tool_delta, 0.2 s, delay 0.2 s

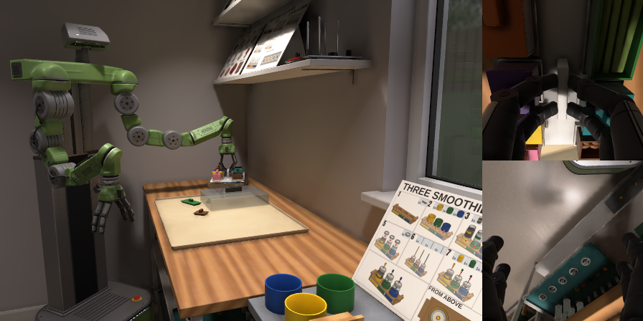R -476 442 1316, 0 100 0, 45 0 89, 126, tips 18 -74 147, 18 74 147, -18 74 147, -18 -74 147. L -77 379 2027, 3 100 -1, 100 -3 -2, 5, tips 18 10 146, 18 -11 146, -18 -11 146, -18 11 145. Base. Camera 480, 0 16 99, 100 1 0

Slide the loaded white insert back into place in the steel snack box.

R500500500t500500500i500500500m500500500r500500500 L540503498499500510495t500475486i500532480m500532480r500469481 B500500500
